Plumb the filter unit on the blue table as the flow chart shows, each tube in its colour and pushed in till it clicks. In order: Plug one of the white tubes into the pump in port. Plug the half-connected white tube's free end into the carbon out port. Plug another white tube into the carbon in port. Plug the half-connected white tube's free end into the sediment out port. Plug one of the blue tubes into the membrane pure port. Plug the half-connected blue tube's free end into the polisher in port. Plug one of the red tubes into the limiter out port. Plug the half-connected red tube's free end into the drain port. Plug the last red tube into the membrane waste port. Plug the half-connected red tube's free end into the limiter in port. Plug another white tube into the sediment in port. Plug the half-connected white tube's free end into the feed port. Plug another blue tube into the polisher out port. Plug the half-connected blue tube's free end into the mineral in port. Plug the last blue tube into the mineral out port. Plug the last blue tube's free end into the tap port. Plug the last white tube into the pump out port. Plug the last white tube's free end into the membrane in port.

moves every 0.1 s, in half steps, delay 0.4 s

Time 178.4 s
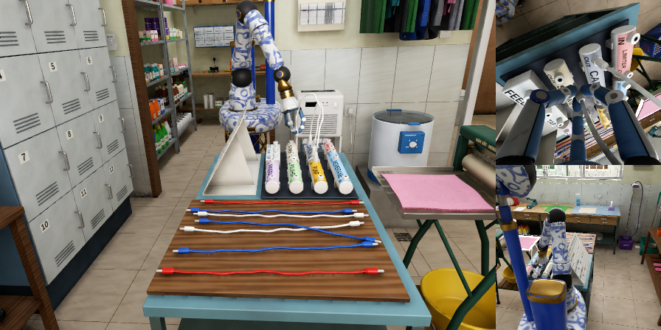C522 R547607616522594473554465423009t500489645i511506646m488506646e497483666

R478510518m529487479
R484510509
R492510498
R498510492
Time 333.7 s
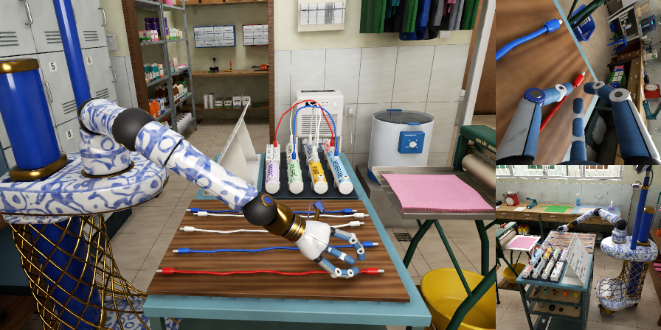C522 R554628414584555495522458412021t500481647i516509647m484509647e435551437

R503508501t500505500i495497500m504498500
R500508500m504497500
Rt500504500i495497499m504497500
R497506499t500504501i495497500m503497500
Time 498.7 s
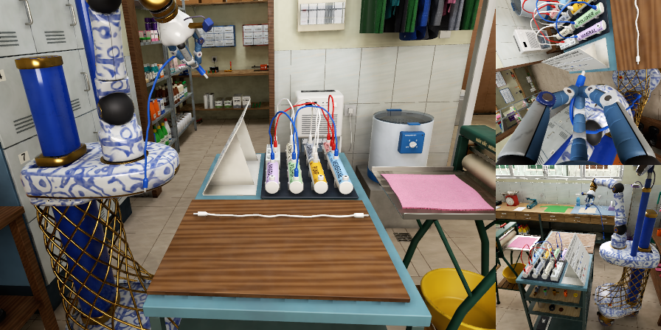C522 R462520485525574562429558460000t500492648i505503647m492507648e400476513

B499507500
B499508500
B500509499
B499509499
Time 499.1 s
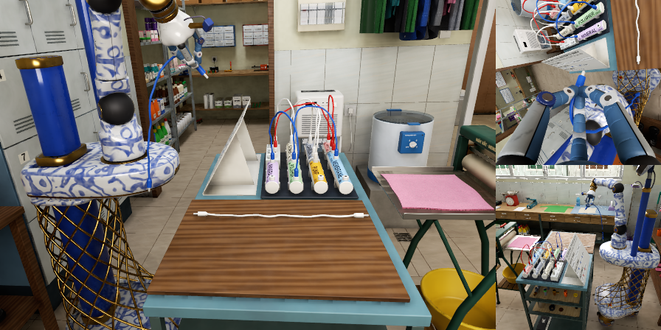C522 R462520485525574562429558460000t500492648i505503647m492507648e400476513

B499510500
B499510500
B499511500
B499511500
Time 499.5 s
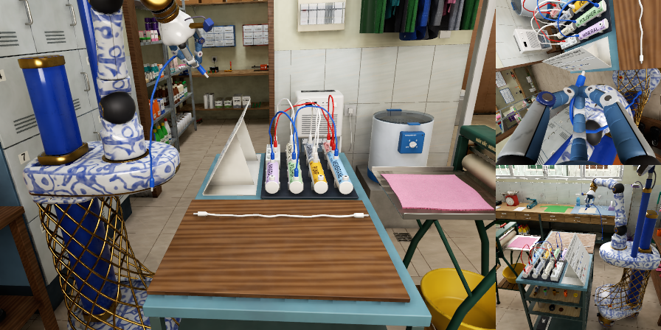C522 R462520489525574562428558460000t500492648i505504647m492507648e400476516

B499510499
B499508499
B500507500
B500507500
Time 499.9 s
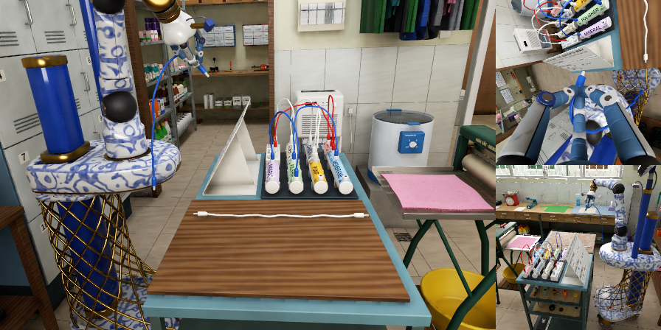C522 R462520493525574562428558460000t500492648i505504647m492507648e400476520

B500506500
hold
B500501500
hold
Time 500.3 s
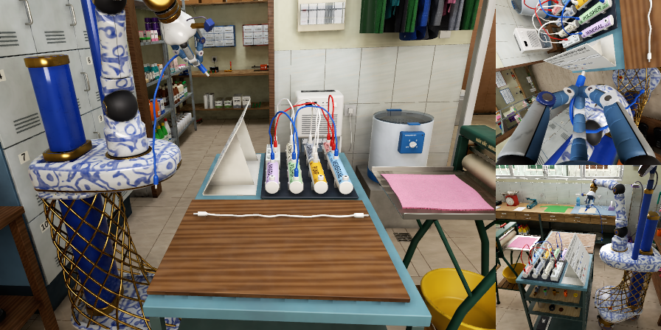C522 R462520497525574562428558460000t500492648i505504647m492507648e400476524

B499502500
B499504500
B499505500
B500506500
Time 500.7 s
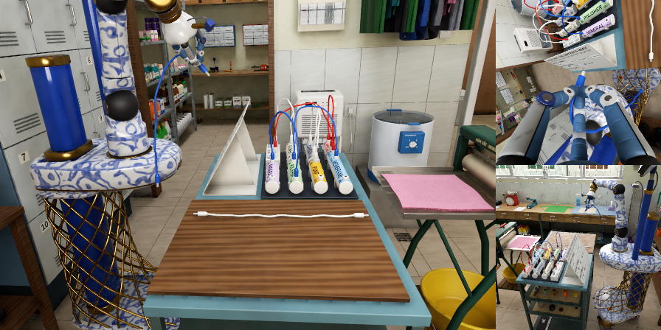C522 R462520498525574562428558460000t500492648i505504647m492507648e400476526

B500507500
B499509499
B499510499
B499510500
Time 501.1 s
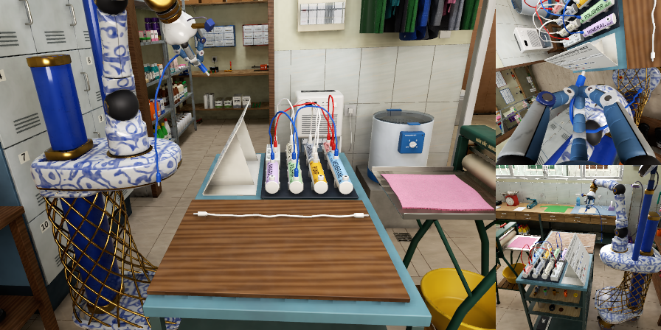C522 R462520500525574562428558460000t500492648i505504647m492507648e400476527

B499510500
B499511500
B499511499
B499510499
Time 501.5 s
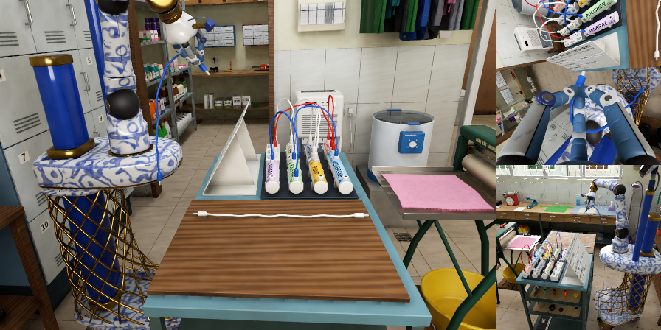C522 R462520503525574562428558461000t500492648i505504647m492507648e400476531

B499509500
B499508500
B499507500
B500506500
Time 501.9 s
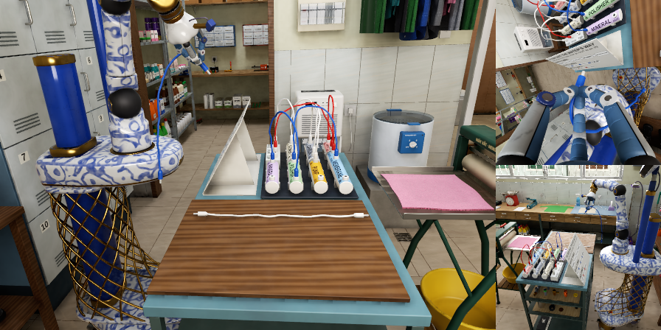C522 R462520507525574562428558461000t500492648i505504647m492507648e399476535

B500505500
B500503500
hold
hold
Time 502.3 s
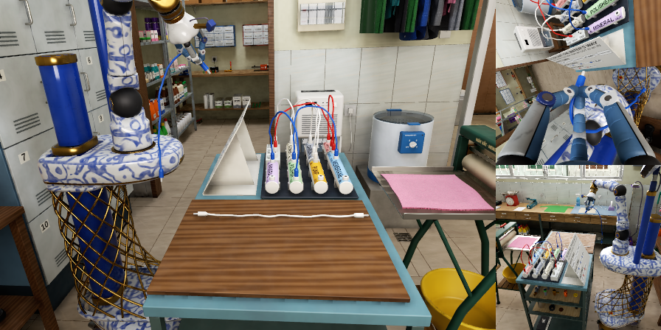C522 R461520511525574562428558461000t500492648i505504647m492507648e399476538

hold
hold
hold
hold
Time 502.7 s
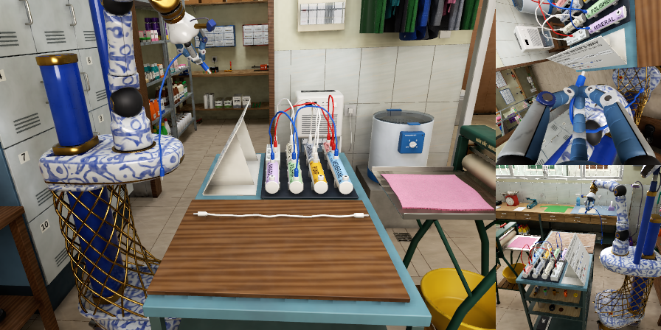C522 R462520512525574562428558461000t500492648i505504647m492507648e399476540

hold
hold
hold
R509518488497494506500
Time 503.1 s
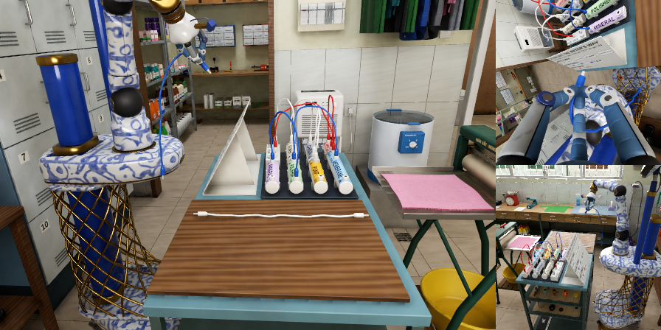C522 R462520512525574562428558461000t500492648i505504647m492507648e399476540

R521542472492488514500
R537574453488482523500
R547598445487480529500
R552616458487482526500
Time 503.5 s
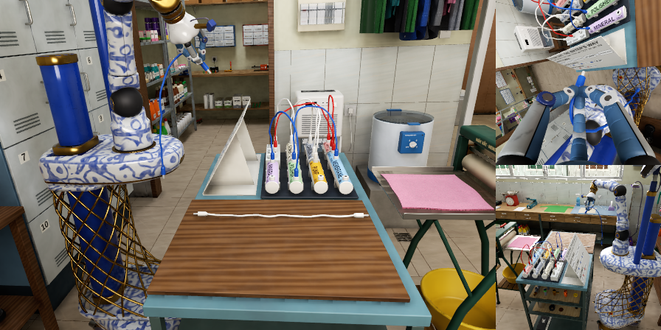C522 R462520512525574562428557460000t500492648i505504647m492507648e399476540

R554626478491488519500
R560628500492496514500
R568622518493500508500
R580612534493500508500
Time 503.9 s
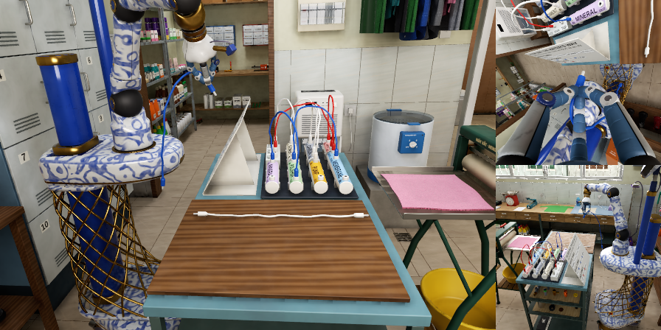C522 R469537502504581558426541447000t500493648i505504647m492507648e411481529

R588606544493500511500
R595600548492500514500
R598594549489502518500
R601586550489502520500
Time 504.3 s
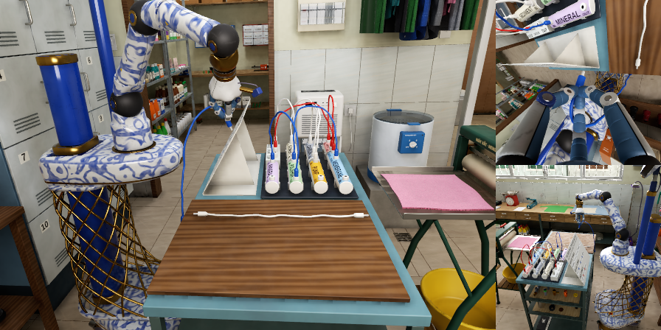C522 R481563502493583555425532443000t500493648i505504647m492507648e425491521

R599580546489502520500
R577576536489502518500
R551572524494502513500
R525556511497500506500
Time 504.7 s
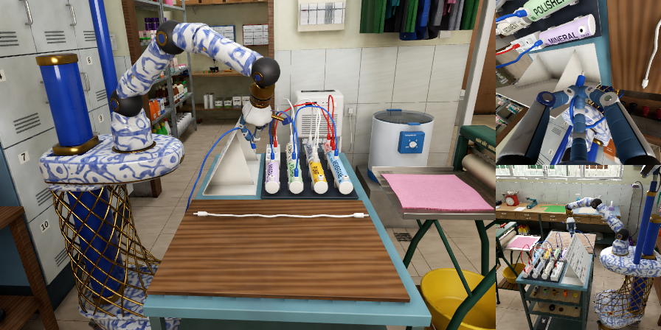C522 R501583512483585550421519441000t500493648i505504647m492507648e442505521

R511540503498500504500
R504520502
hold
hold
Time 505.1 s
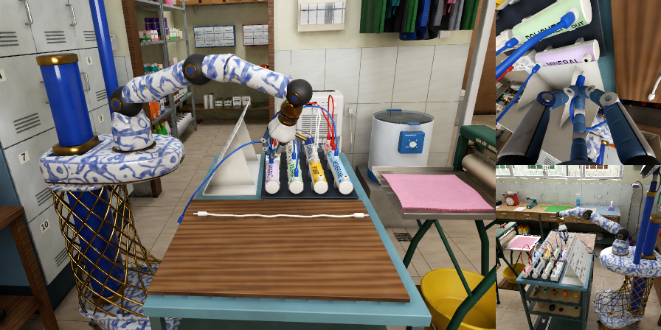C522 R515598518472585545420505440000t500493648i505504647m492507648e459529524

hold
hold
R501504497501508502500
R501508497501516506500
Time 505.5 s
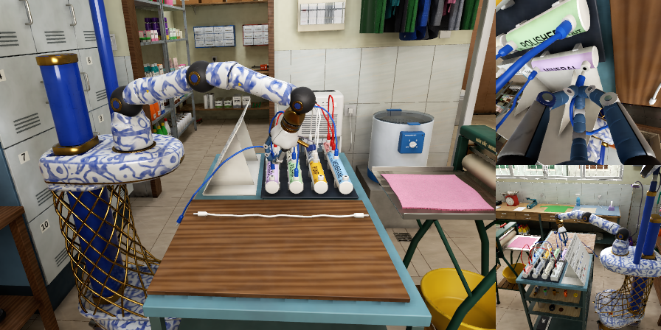C522 R515602518471585545420504440000t500493648i505504647m492507648e461534524

R502510496502520508500
R501510497502518508500
R496510500
R493508504501504502500
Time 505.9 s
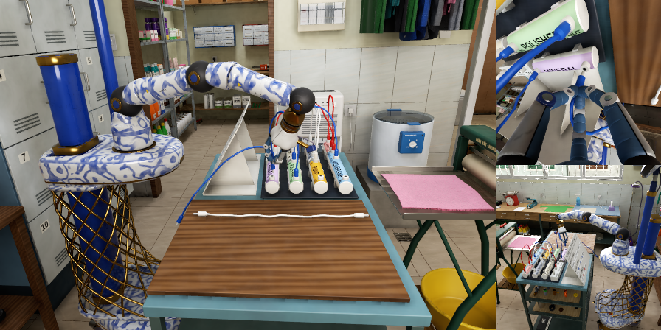C522 R516603518472584546418503443000t500493648i505504647m492507648e461534524

R492508507
R492508507
R498508504
R500506500
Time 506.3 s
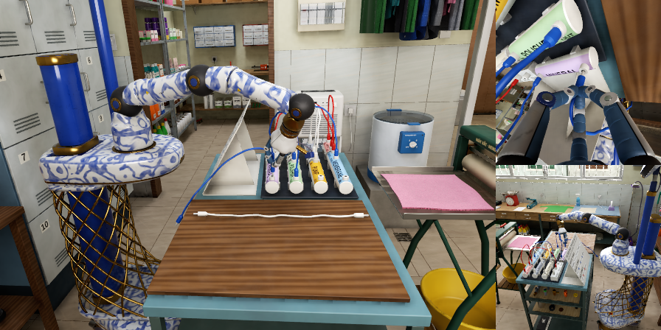C522 R515605518473582550412500452000t500493648i505504647m492507648e461537522

R502506499
R501506497
hold
R502504499
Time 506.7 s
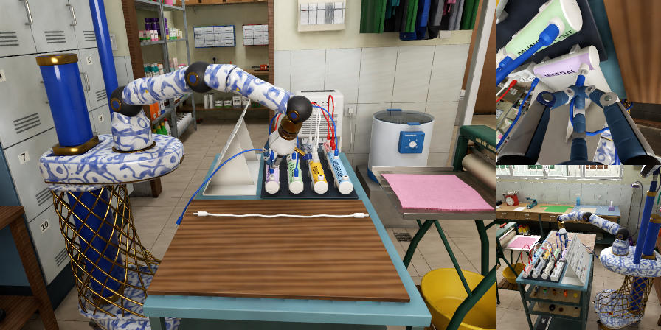C522 R514607519473582550412500452000t500493648i505504647m492507648e461534522

hold
hold
hold
R498504501
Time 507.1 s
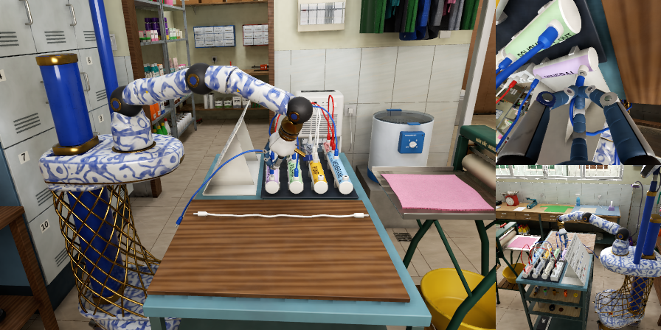C522 R515607518473582550412500452000t500493648i505504647m492507648e461536522

R500508500
R502512499
R502516499
R502516499
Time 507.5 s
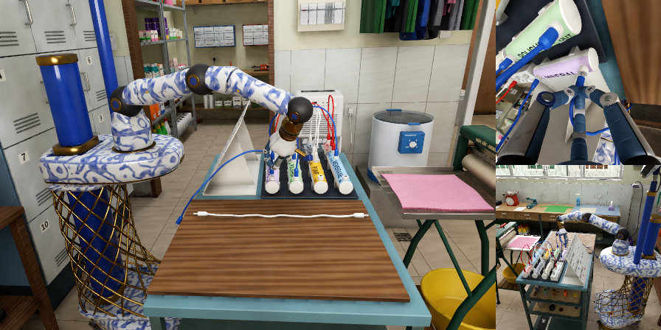C522 R515607518473582550412500452000t500493648i505504647m492507648e461536522

R500516500
R500518500
R500520500
R500522500
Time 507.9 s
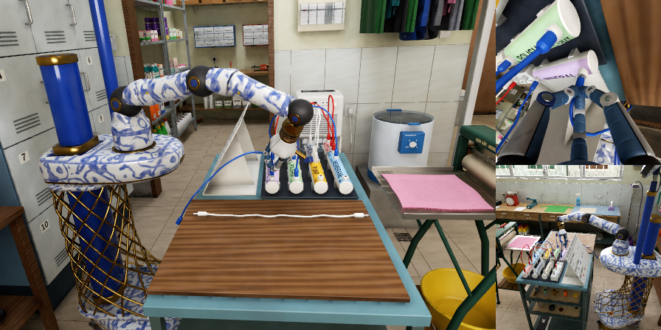C522 R515609518473582550412500452000t500493648i505504647m492507648e461537522

R500524500
R500520500
R500500500
hold
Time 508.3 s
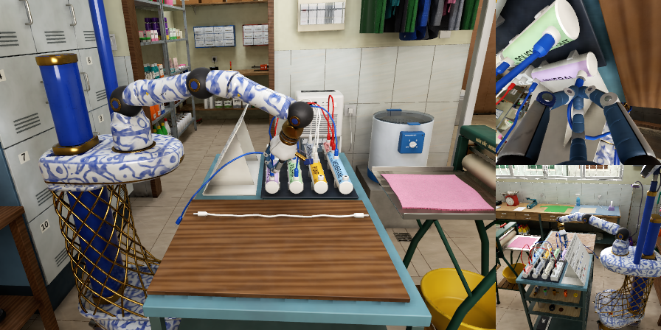C522 R515610518473582550412501452000t500493647i505504647m490506648e461539522

hold
Rt500508496i492494495m512493494
hold
Rt500509495i491493494m513493493
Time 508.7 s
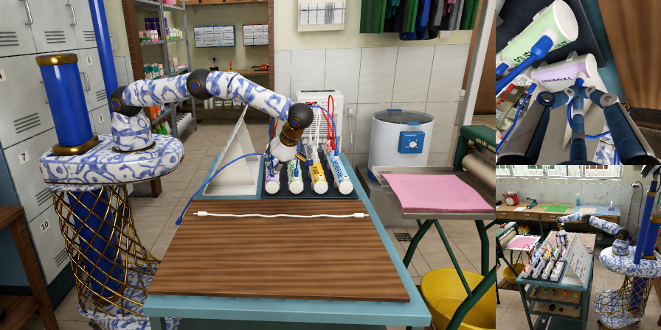C522 R515611518473582551412501452000t500493647i504504647m490505648e462540521

Rm513492492
R501504502t500505496i494495495m509494494
Rt500495499i504501499m500500497
Rt500487500i512506500m493504499
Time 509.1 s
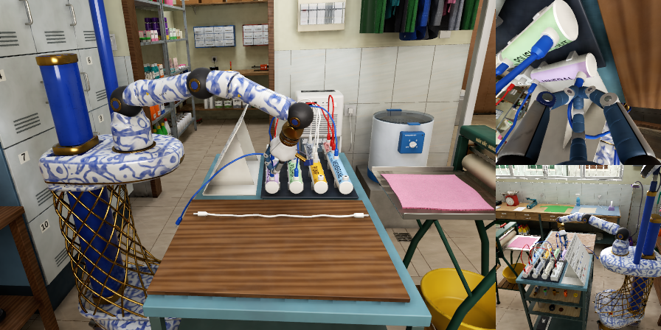C522 R515611518473582550412500452000t500493647i504504647m491506648e461539522

R501504502t500486500i513506500m491505499
Rt500491500i511505501m491504500
R500500500m493503500
Rm498501500
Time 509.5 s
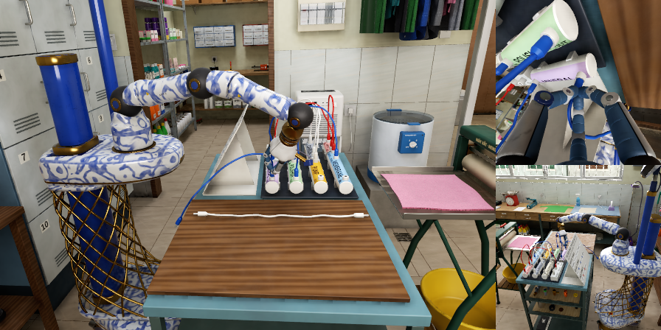C522 R515611518473582550412500452003t500491646i506504646m490506647e462539522

hold
hold
hold
hold
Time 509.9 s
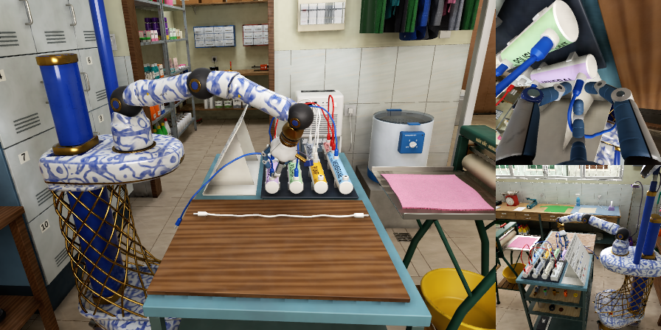C522 R515612518473582550412500452026t500479646i518510646m481511646e462539522

R501496497
R503490494
R506474483500498500500
R504458472501492497500
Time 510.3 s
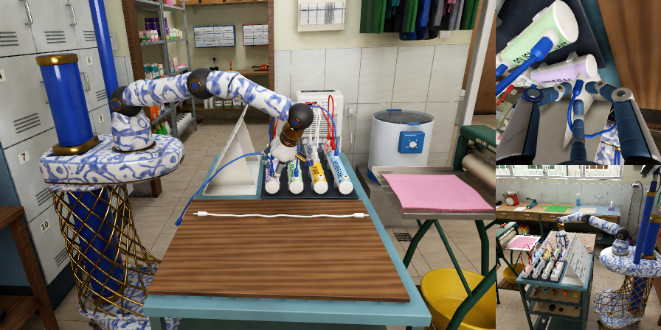C522 R515612518473582550412500452026t500479646i518510646m482511646e462539522

R486448457500470493500
R464448449502448487500t500497500i503502500m498501500
R445458446503434485500
R432468447503428485500
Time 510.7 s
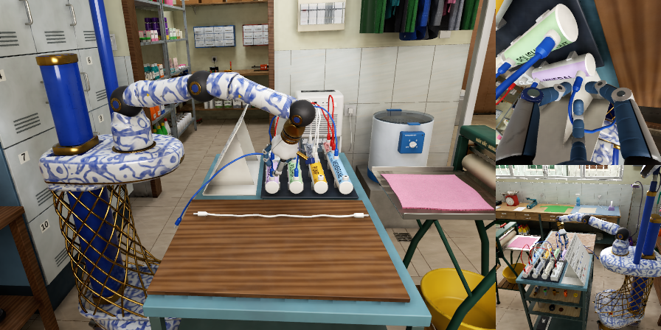C522 R516608516473582550413500451026t500479646i518510646m482511646e462541521

R422482450502426483500
R417492453502428483500
R410500453500426484500
R407504455500426484500
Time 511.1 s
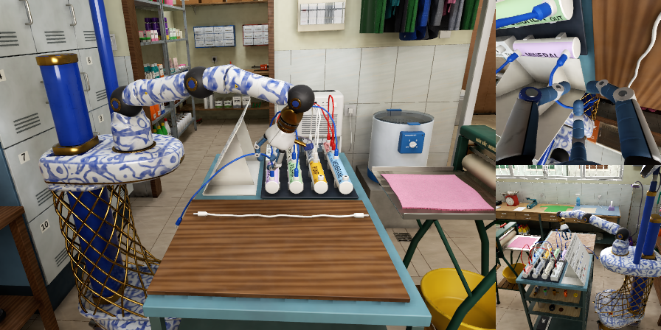C522 R508599505464585539437509423030t500477646i521512646m480512646e460538519

R406506458502426483500
R404510459502426483500
R408514466502428483500
R408518470502426483500
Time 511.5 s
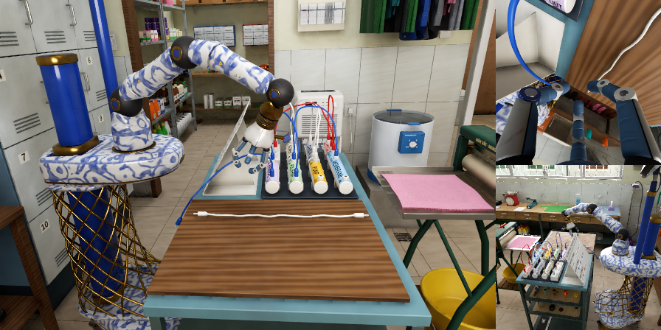C522 R490598495460589520485515402032t500476646i521512646m480512646e452516522

R409524475502426483500
R409530479502428483500e425450502
R413536486502430483500e427458498
R413540490502430483500e432468495
